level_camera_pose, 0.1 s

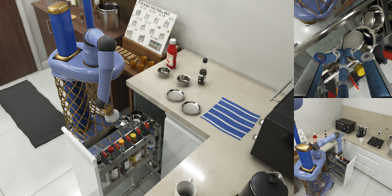R -177 1176 1139, 25 93 26, 94 -18 -29, 0, tips 0 -6 146, 9 6 147, -6 4 146. Base. Camera 1480, 0 65 76, 100 -1 0
R456794535525593526594482471000t500500500i500500500m500500500 B500500500

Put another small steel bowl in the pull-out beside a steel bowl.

R456795535525593525594482471000t500509495i488492493m511493493
